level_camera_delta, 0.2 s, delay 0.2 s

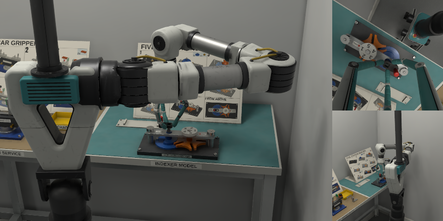R -4 674 1312, 1 100 0, -99 1 15, 24, tips 0 -18 199, 17 10 199, -16 9 200. Base. Camera 766, -1 43 90, 100 2 0

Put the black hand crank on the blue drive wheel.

R500505499500497500485t500504499i492497498m508496498 B500500500
